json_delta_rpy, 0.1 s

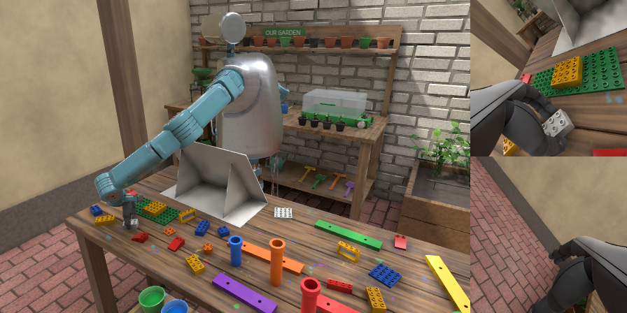R 98 -581 215, 0 0 -100, 97 -26 0, 96, tips 15 -12 123, 21 106 124, 4 106 125. L 411 487 25, 0 1 -100, -22 98 1, 44, tips 15 -17 124, 24 -76 125, 7 -76 125. Base. Camera -31 1360 654, 7 -92 -40, -100 -6 -2

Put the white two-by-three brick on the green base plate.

{"left": {"position": {"x": -0.2, "y": 0.0, "z": -0.6}}}
